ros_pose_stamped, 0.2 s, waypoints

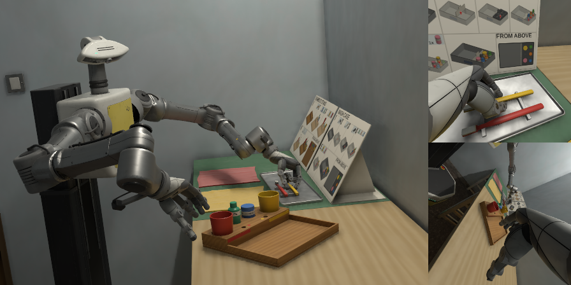R 530 -619 966, 45 18 -87, -9 98 15, 104, tips 9 -10 133, 25 112 135, 6 113 135, -11 113 131. L 679 194 806, 8 -57 -82, -94 -31 12, 4, tips 16 -37 134, 17 -66 135, 6 -47 79, -11 -43 71. Base. Camera 900 -1833 1416, -23 95 -20, 97 22 -10
right_pose: {position: {x: 0.5304, y: -0.6191, z: 0.9657}, orientation: {x: -0.025, y: 0.968, z: 0.084, w: 0.236}}
right_gripper: {position: 0.1037}
right_thumb: {thumb_x: 0.0088, thumb_y: -0.0100, thumb_z: 0.1331}
right_index: {index_x: 0.0249, index_y: 0.1124, index_z: 0.1349}
right_middle: {middle_x: 0.0065, middle_y: 0.1128, middle_z: 0.1353}
right_ring: {ring_x: -0.0114, ring_y: 0.1132, ring_z: 0.1313}
left_pose: {position: {x: 0.6786, y: 0.1939, z: 0.8064}, orientation: {x: 0.783, y: -0.544, z: 0.205, w: 0.220}}
left_gripper: {position: 0.0037}
left_thumb: {thumb_x: 0.0163, thumb_y: -0.0367, thumb_z: 0.1335}
left_index: {index_x: 0.0169, index_y: -0.0663, index_z: 0.1348}
left_middle: {middle_x: 0.0065, middle_y: -0.0468, middle_z: 0.0794}
left_ring: {ring_x: -0.0108, ring_y: -0.0434, ring_z: 0.0711}
base: {forward: 0.0000, left: 0.0000, turn_left: 0.000}

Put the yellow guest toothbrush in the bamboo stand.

right_pose: {position: {x: 0.5306, y: -0.6191, z: 0.9655}, orientation: {x: -0.025, y: 0.968, z: 0.085, w: 0.236}}
right_thumb: {thumb_x: 0.0088, thumb_y: -0.0099, thumb_z: 0.1331}
right_index: {index_x: 0.0249, index_y: 0.1122, index_z: 0.1349}
right_middle: {middle_x: 0.0065, middle_y: 0.1127, middle_z: 0.1354}
right_ring: {ring_x: -0.0114, ring_y: 0.1131, ring_z: 0.1314}
left_pose: {position: {x: 0.6785, y: 0.1939, z: 0.8064}, orientation: {x: 0.783, y: -0.544, z: 0.205, w: 0.220}}
left_gripper: {position: 0.0018}
left_thumb: {thumb_x: 0.0165, thumb_y: -0.0386, thumb_z: 0.1341}
left_index: {index_x: 0.0169, index_y: -0.0648, index_z: 0.1357}
left_middle: {middle_x: 0.0059, middle_y: -0.0469, middle_z: 0.0801}
left_ring: {ring_x: -0.0109, ring_y: -0.0434, ring_z: 0.0723}
base: {forward: -0.0002, left: 0.0000, turn_left: -0.001}
